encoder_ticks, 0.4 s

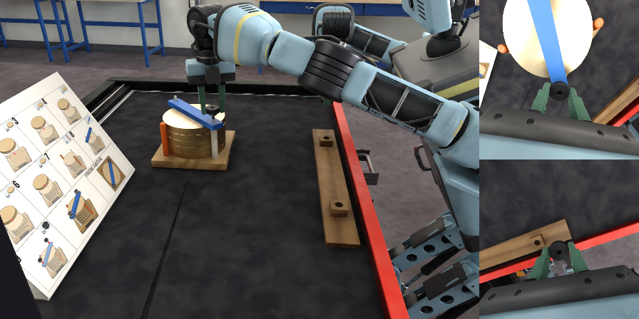R joints 131 35 -76 125 112 -102 -84, 358 -123 125, 0 -2 -100, -5 -100 2, 35. L joints 141 2 -109 37 118 -99 146, 645 96 166, -1 0 -100, -92 -39 1, 35. Torso joints 390. Base. Camera 409 950 528, 17 -85 -50, -98 -19 -1
3542,2451,1181,3470,3319,891,1093,35,3657,2073,808,2463,3395,925,3706,35,390,0,0,2048

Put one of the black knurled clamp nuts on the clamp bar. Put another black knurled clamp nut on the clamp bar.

3542,2451,1181,3470,3319,891,1093,0,3654,2070,809,2460,3394,926,3706,0,390,0,0,2048
